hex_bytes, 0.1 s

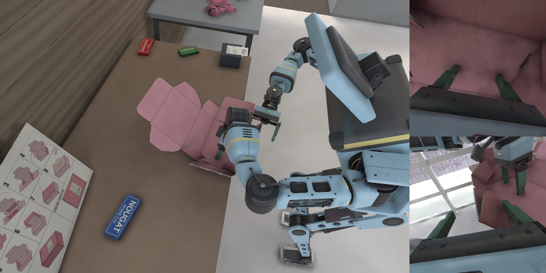R 295 941 817, -37 24 -90, -92 0 38, 108. L 129 966 749, -17 98 6, -32 0 -95, 86. Base. Camera 1762, 5 77 64, 100 -6 0

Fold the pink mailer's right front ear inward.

7DA84B7367EF7E57FD051800800800800800800371800800800
